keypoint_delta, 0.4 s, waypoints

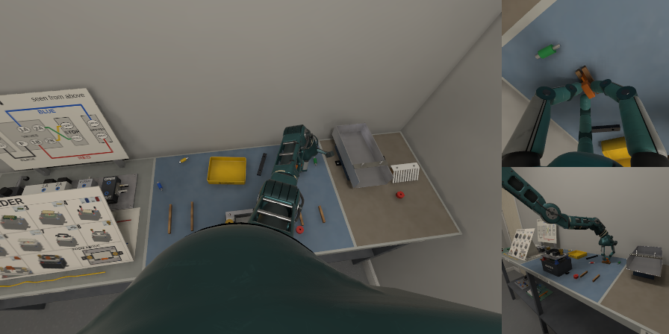R 194 792 493, 0 100 0, -79 0 -61, 14, tips 0 -14 152, 16 9 152, -12 7 152. Base. Camera 1688, 0 86 52, 100 0 0

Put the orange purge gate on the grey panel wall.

R500478499489500492511500508t500505497i491495496m506497498 B500500500
